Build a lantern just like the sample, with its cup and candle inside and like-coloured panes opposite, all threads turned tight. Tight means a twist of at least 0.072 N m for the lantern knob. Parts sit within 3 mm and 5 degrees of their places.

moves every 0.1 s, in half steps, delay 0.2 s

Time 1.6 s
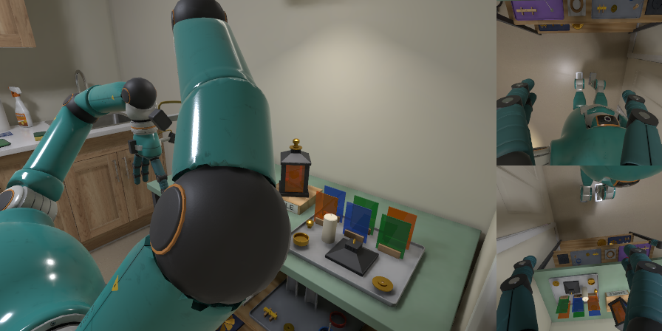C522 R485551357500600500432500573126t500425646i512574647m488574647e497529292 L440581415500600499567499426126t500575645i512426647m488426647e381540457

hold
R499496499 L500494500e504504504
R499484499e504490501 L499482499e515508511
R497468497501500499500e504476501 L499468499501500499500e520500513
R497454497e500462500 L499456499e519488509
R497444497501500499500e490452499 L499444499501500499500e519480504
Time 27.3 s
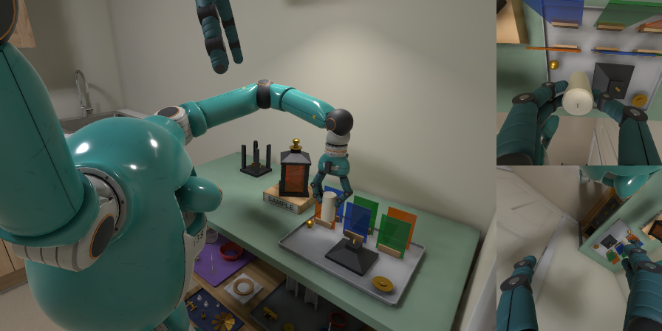C522 R494502353525597500502499600126t500425646i512574647m488574647e453490298 L560600438501600500574499432031t500525645i512476647m488476646e511533498

L437434565502500501500
L436438570e429468559
L438440574
L440444578
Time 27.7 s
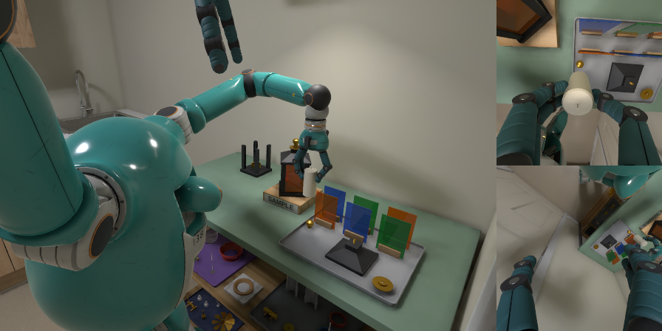C522 R494503353524597500502499600126t500425646i512574647m488574647e453490298 L546586452501600500574499432031t500524645i512476647m488476646e497526512

L442446582
L444452586
L447458588502502501500
L451464593
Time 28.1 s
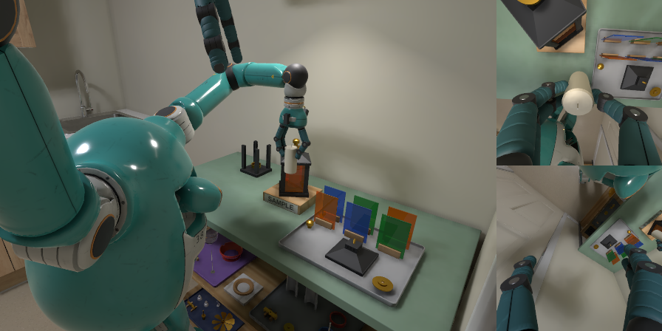C522 R493502353525597500502499600126t500425646i512574647m488574647e454491298 L533574469501600500574499432031t500524645i512476647m488476646e479524524

L453470597
L458480601500500503500
L461486603
L466494607
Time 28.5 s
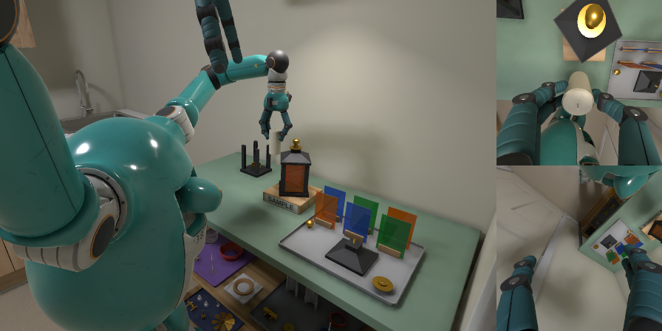C522 R494503353525597500502499600126t500425646i512574647m488574647e454491298 L522567490501600500573499431031t500524645i512476647m488476646e460527532

L470500607502500501500
L475506608
L480512607
L485520608e465514504
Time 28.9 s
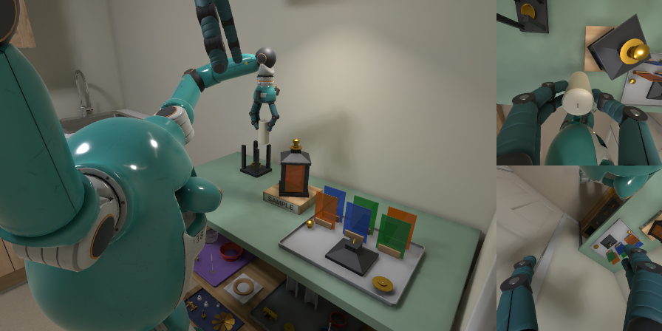C522 R494502353525597500502499600126t500425646i512574647m488574647e454491298 L515566513500600500573500431031t500524645i512476647m488476646e445530534

L488526608503500500500
L492530606
L494536605
L500540604502502501500
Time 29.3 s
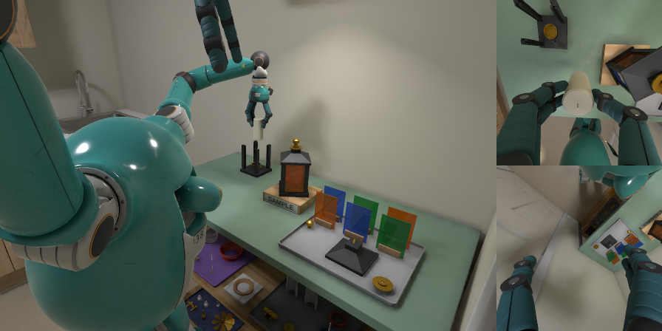C522 R493502353525597500502499600126t500425646i512574647m488574647e453490298 L512571537500600501573500431031t500524645i512476647m488476646e439532534

L502542601
L505540591
L505536578
L504528558
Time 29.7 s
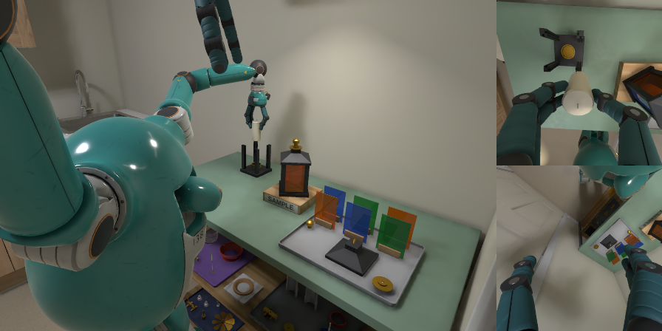C522 R494503353525597500502499600126t500425646i512574647m488574647e453490298 L511580560499600501572501431031t500524645i512476647m488476646e442532535

L504518538
L504508518
L504502505
hold
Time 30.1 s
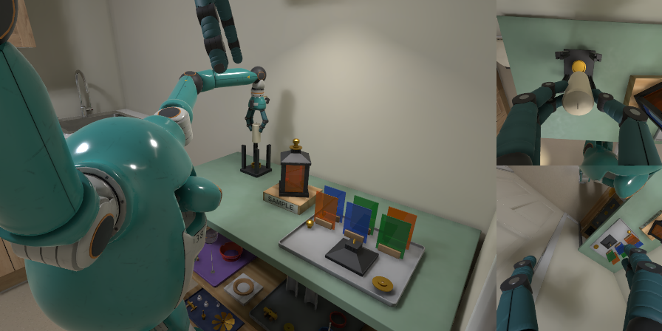C522 R494502353525597500502499600126t500425646i512574647m488574647e453490298 L512585571499600501572501431031t500524645i512476647m488476646e447532535

hold
hold
hold
L498514499501500498500
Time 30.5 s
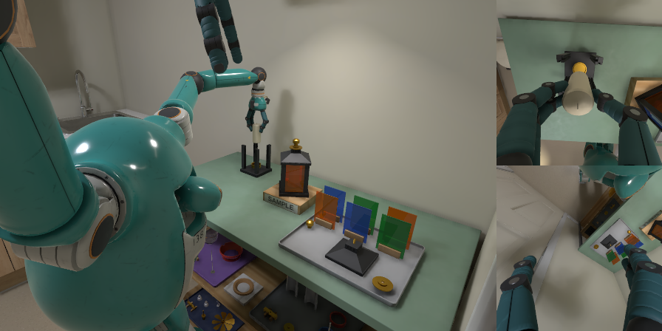C522 R494502353525597500502499600126t500425646i512574647m488574647e453490298 L512585572500600502572501431031t500524645i512476647m488476646e447532535

L497534498502500497500
L497558498
L498576499
L500582500
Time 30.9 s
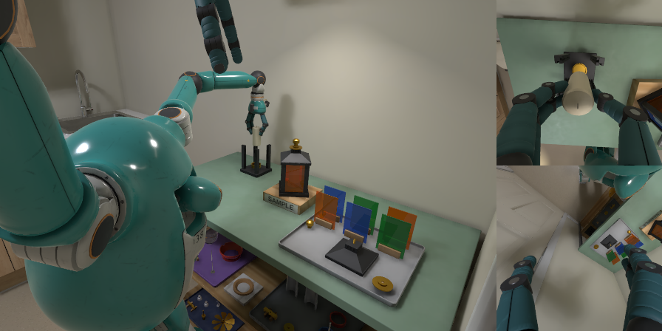C522 R493502353525597500502499600126t500425646i512574647m488574647e453490298 L512592571501600503572501431031t500524645i512476647m488476646e445532535

L500574500498500499500
L500556500
L500538500
L498518499
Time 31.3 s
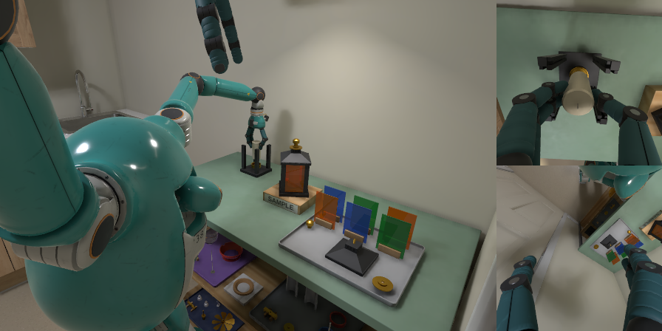C522 R494503353525597500502499600126t500425646i512574647m488574647e453490298 L512608571501600502572501431031t500524645i512476647m488476646e447533535

hold
hold
hold
hold
hold
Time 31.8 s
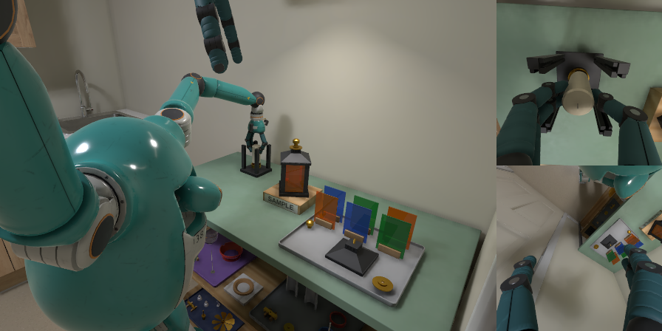C522 R494502353525597500502499600126t500425646i512574647m488574647e453490298 L512611571501600502572501431031t500524645i512476647m488476646e447533535

hold
L500508503
L500516503499500502500
L499520502
L500518500
L501518498
L501516498
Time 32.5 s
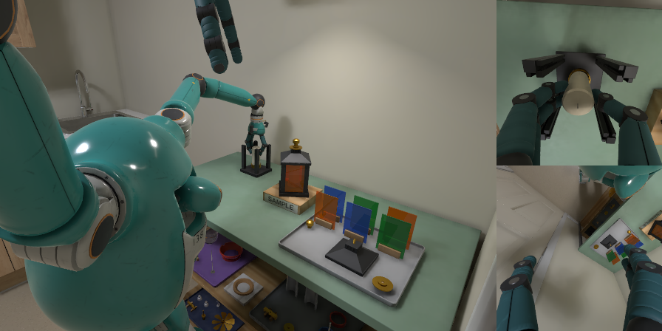C522 R494503353525597500502499600126t500425646i512574647m488574647e453490298 L512614572501600502572501431031t500524645i512476647m488476646e449534535

hold
hold
L499506502
hold
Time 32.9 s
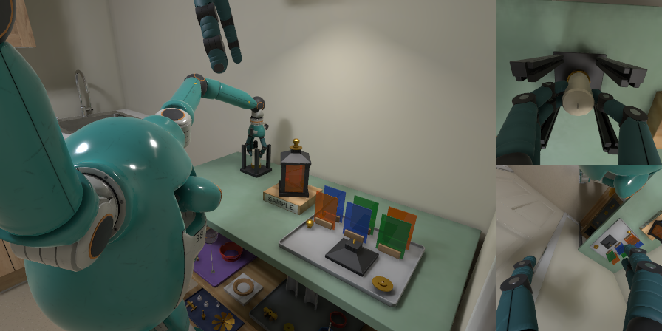C522 R493503353525597500502499600126t500425646i512574647m488574647e453490298 L512616572501600502572501431031t500524645i512476647m488476646e450534535

Lt500488496i500510497m500510497
Lt500496499i500503499m500503499
L500504500t500501500i500499500m500499500
L500502500t500502500i500498500m500498500
Lt500503500i500497500m500497500
L498500499t500504500i500496500m500496500
L498494499t500504500i500496500m500496500
L500470500
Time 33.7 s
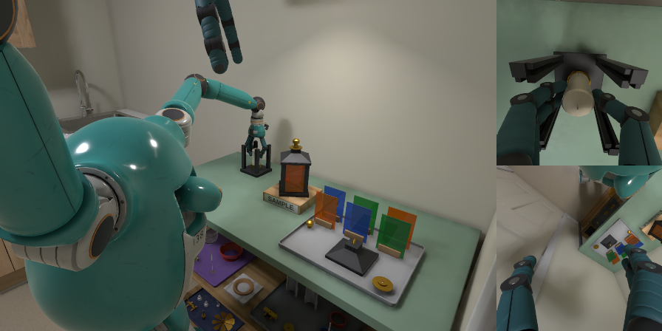C522 R494503353525597500502499600126t500425646i512574647m488574647e453490298 L512616572501600502572501431037t500528645i512473647m488473646e450534535

L503444500m500498500
L514424491500504500500
L531416478500510500500
L555428463502520501500
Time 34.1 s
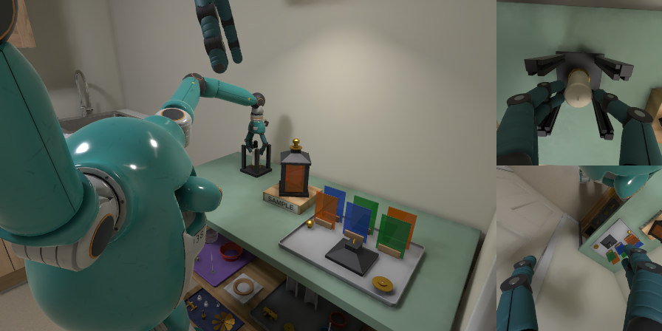C522 R493502353525597500502499600126t500425646i512574647m488574647e453490298 L512608571501600502572501431044t500531645i512470647m488470646e448533535

L574446447500530503500
L582458439500536503500
L583462435502536501500
L580464432502536501500
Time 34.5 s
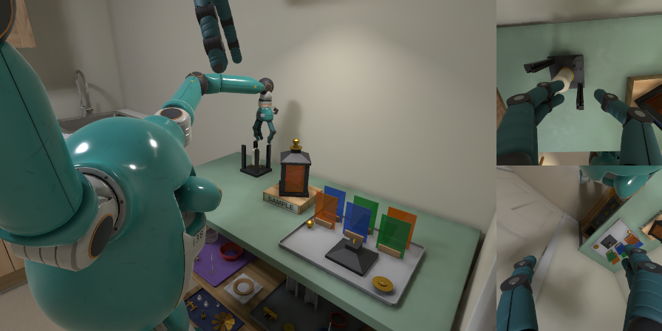C522 R494503353525597500502499600126t500425646i512574647m488574647e453490298 L525593562500600502559501419044t500531645i512470647m488470646e456532534

L579468429502536501500
L577472425502536501500e570490479
L578474421500536500500e567488473
L573476417500538500500
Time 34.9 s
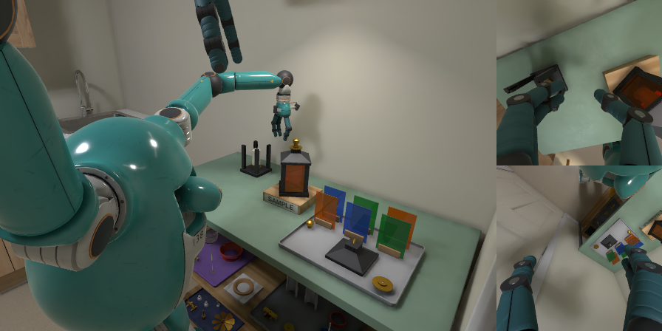C522 R493502353525597500502499600126t500425646i512574647m488574647e453490298 L543586547500600504534503406044t500531645i512470647m488470646e471531530

L570486415502538501500
L567486413502540501500
L564492410502540501500
L559498407500538500500
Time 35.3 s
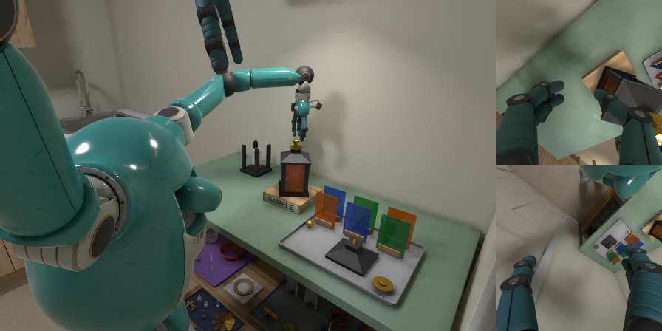C522 R494502353525597500502499600126t500425646i512574647m488574647e453490298 L559581528501600504506504400044t500531645i512470647m488470646e485530523

L552506402500538500500
L544516400501538498500
L536524397503538500500e540500462
L524534396502536501500
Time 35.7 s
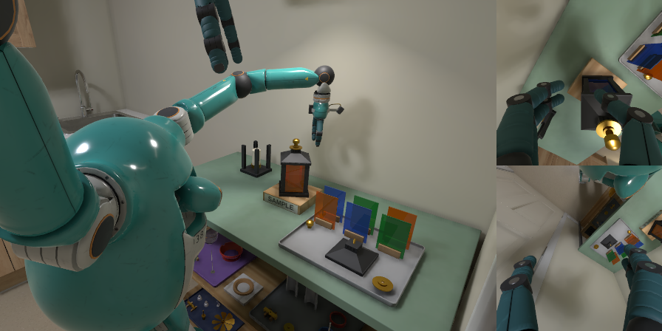C522 R494502353525597500502499600126t500425646i512574647m488574647e453490298 L571581507502600505476505403044t500531645i512470647m488470646e497531515

L516540397500534500500
L506548400501532498500
L502550402501530498500
L498548412500528500500
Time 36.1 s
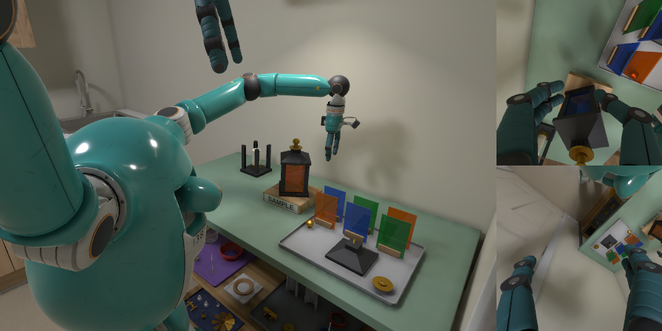C522 R494503353525597500502499600126t500425646i512574647m488574647e453490298 L576589485503600506451507413044t500531645i512470647m488470646e505533508

L497542426498524499500
L497534443498518499500
L499524462500510500500
L499510482500504500500
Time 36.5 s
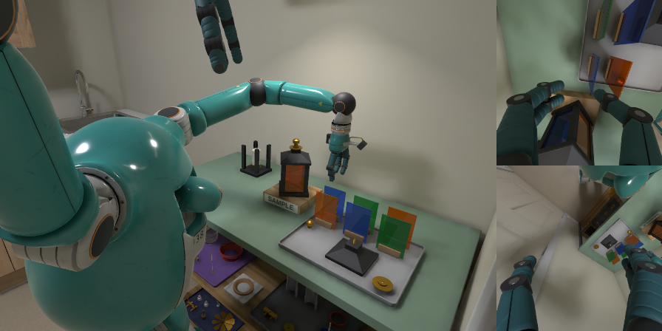C522 R494503353525597500502499600126t500425646i512574647m488574647e453490298 L575599467505600506435507424044t500531645i512470647m488470646e510536503

hold
L500500500
hold
hold
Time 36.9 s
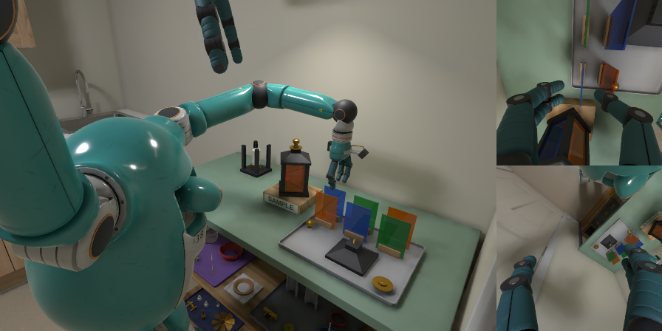C522 R493502353525597500502499600126t500425646i512574647m488574647e453490298 L575601463505600506433508426044t500531645i512470647m488470646e510537502

L499504502t500497500i500504500m500504500
L497508500t500496500i500505500m500505500e497496500
L497510500t500496500i500505500
L497508500500502500500t500496500i500505500m500505500
L497512500t500496500i500505500m500505500
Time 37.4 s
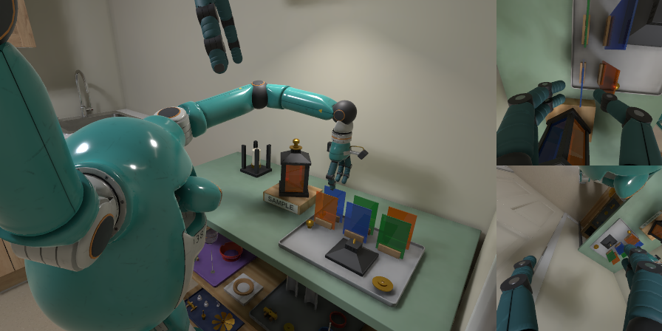C522 R494502353525597500502499600126t500425646i512574647m488574647e453490298 L575602463505600506433508426038t500528645i512473647m488473646e510536502

L497514500t500496500i500505500m500505500
L497520500t500496500i500505500m500505500
L499526502t500496500i500505500m500505500
L500526500t500496500i500505500m500505500
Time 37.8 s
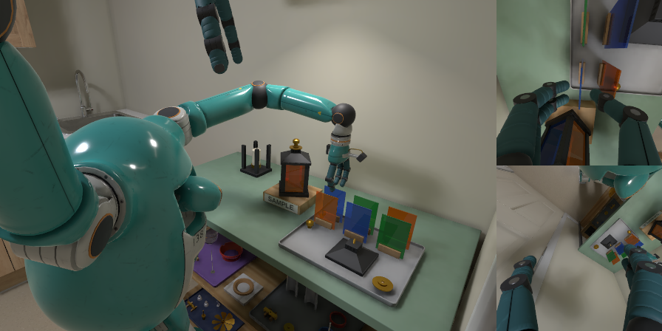C522 R494503353524597500502499600126t500425646i512574647m488574647e453490298 L574605463505600506432507427028t500524645i512479647m488478646e510538502

L500524500t500496500i500505500m500505500
L500514500t500496500i500505500m500505500
Lt500496500i500505500m500505500
L500500500t500496500i500505500m500505500
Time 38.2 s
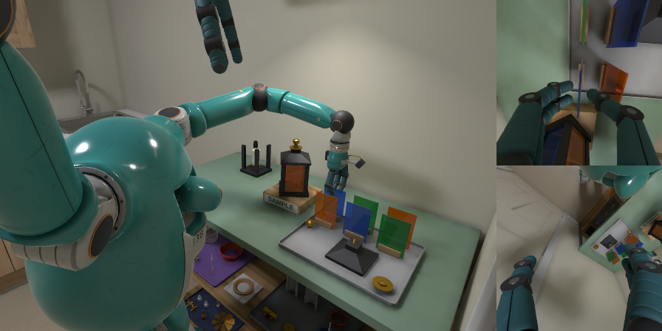C522 R494503353525597500502499600126t500425646i512574647m488574647e453490298 L574610463505600506432507427017t500519645i512485647m488484646e511540502

Lt500496500i500505500m500505500
Lt500496500i500505500m500505500
Lt500496500i500505500m500505500
Lt500496500i500505500m500505500
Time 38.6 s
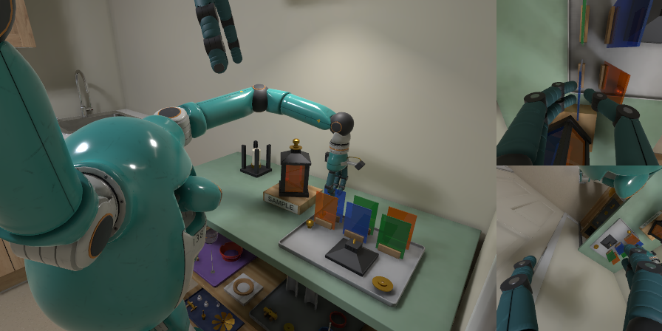C522 R494502353525597500502499600126t500425646i512574647m488574647e453490298 L574611463505600506432507427007t500514645i512490647m488490647e511540502

Lt500496501m500504500
Lt500498499i500503499m500502499
Lt500492496i500507496m500506497
Lt500487493i500511494m500510495
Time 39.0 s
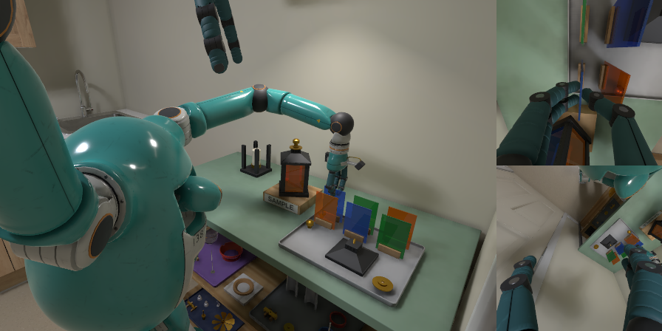C522 R494502353525597500502499600126t500425646i512574647m488574647e453490298 L574610463505600506432507427000t500511646i512494647m488494647e511540502

L500498500t500485492i500512494m500511494
L500482500t500485493m500512495
L500462500
L500448500m500511495
L500442500
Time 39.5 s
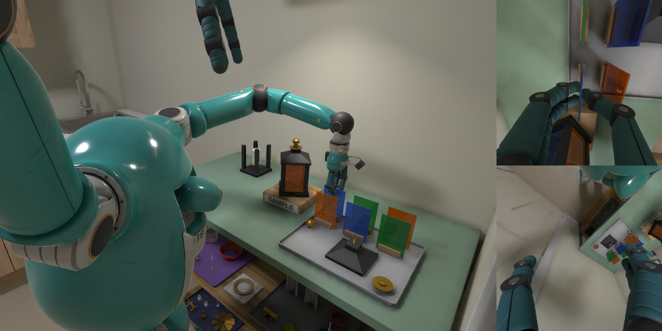C522 R494502353525597500502499600126t500425646i512574647m488574647e453490298 L574608463505600506432508427000t500510645i512495646m488495646e510539502

L501440498
L500448500
L500468500
hold
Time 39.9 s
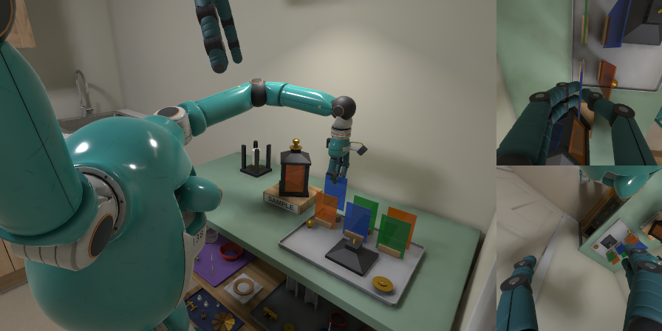C522 R494502353525597500502499600126t500425646i512574647m488574647e453490298 L574596463505600505432508427000t500510645i512495646m488495646e509534502

hold
L500500500
L500496500
L500474500
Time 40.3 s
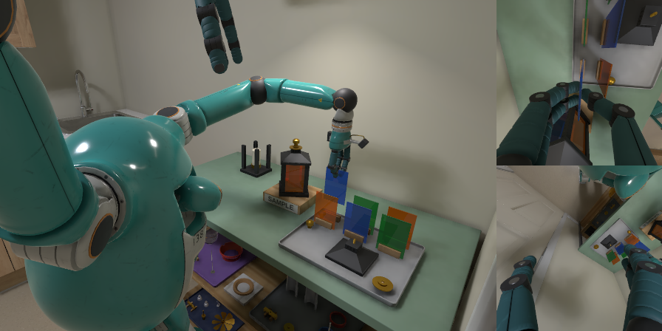C522 R494503353524597500502499600126t500425646i512574647m488574647e453490298 L574593463505600505432507427000t500510645i512495646m488495646e509533502

L500448500
L500422503
L501404506e493458485
L501398518500496500500e490456487
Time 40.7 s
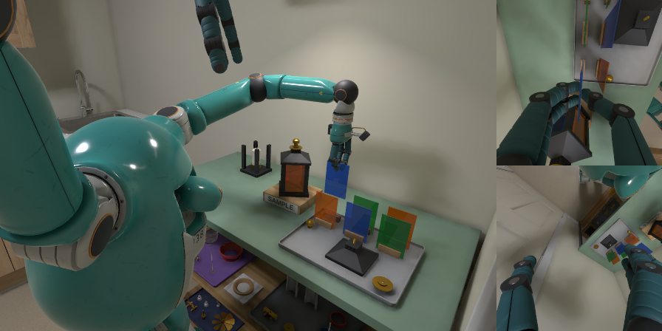C522 R494502353525597500502499600126t500425646i512574647m488574647e453490298 L574583464505600505432507427000t500510645i512495646m488495646e508529501

L501404538500492500500e490464493
L502424564502482501500e486474502
L501444586502472501500
L499462599500470500500
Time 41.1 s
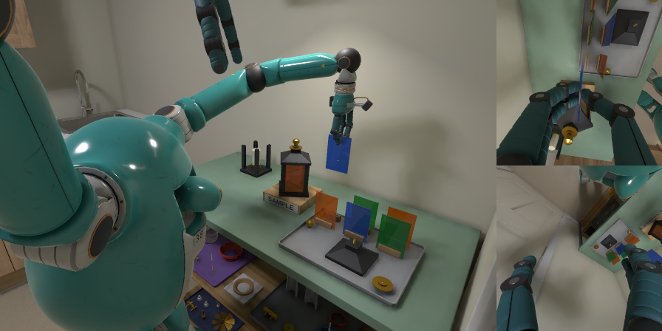C522 R494503353524597500502499600126t500425646i512574647m488574647e454490298 L575563472505600506438507422000t500510645i512495646m488495646e506521500

L494474602500470500500
L486484604500468500500
L478488603500466500500
L470492602503466500500
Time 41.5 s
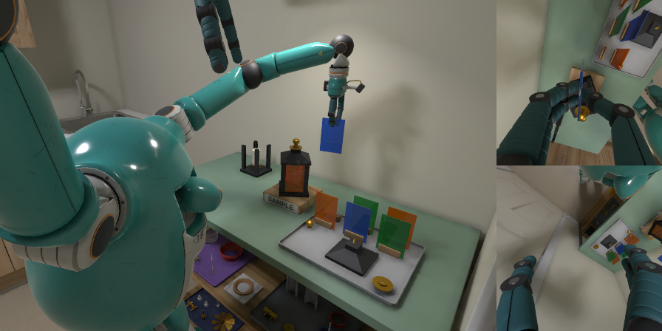C522 R493502353525597500502499600126t500425646i512574647m488574647e453490298 L573556494503600506457507410000t500510645i512495646m488495646e501521505

L462496599503466500500
L454502596500466500500
L448506594500464500500
L444510590502464501500
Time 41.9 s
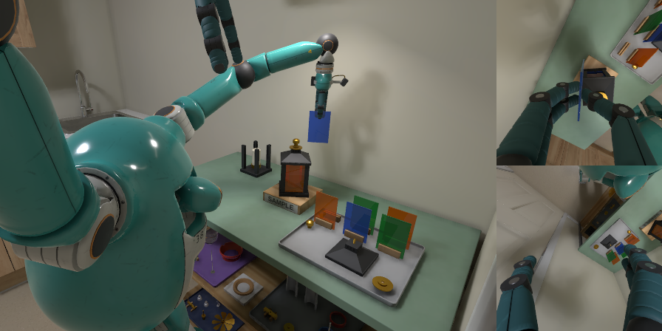C522 R494502353525597500502499600126t500425646i512574647m488574647e453490298 L565555516501600507482507402000t500510645i512495646m488495646e493522513

L439514586502466501500e443506540
L435516584502466501500e443504537
L433514580500466500500
L432518579500466500500
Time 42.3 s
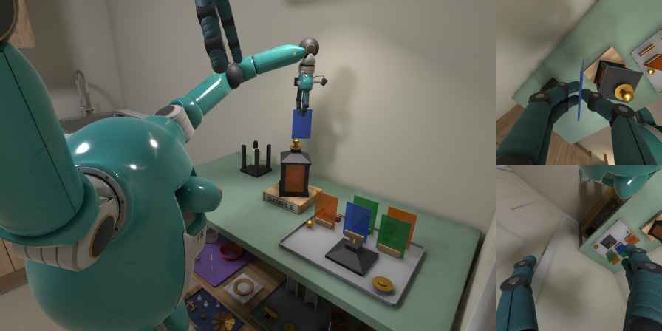C522 R494502353525597500502499600126t500425646i512574647m488574647e453490298 L552558535499600507509507401000t500510645i512495646m488495646e481523522

L430520578500466500500
L429522577500466500500
L427522573500468500500
L423524570502468501500
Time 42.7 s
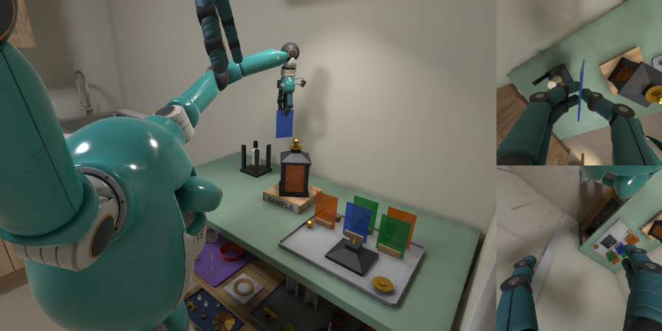C522 R494503353524597500502499600126t500425646i512574647m488574647e453490298 L536563552498600506534507406000t500510645i512495646m488495646e469526529

L423526567502470501500
L421526566500468500500
L423526565500468500500
L427526558500470500500
